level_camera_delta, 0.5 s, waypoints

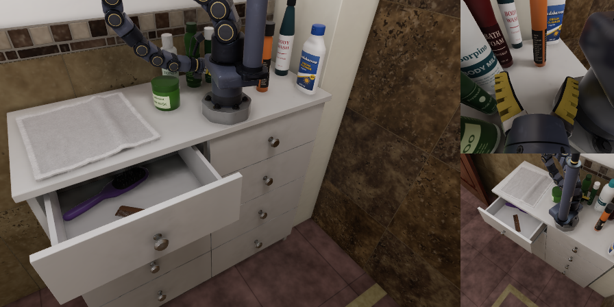R -17 418 988, 91 22 35, 32 15 -93, 74. Camera 705, 2 63 78, 100 -3 0

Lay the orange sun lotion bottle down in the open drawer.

R585499518490501475501
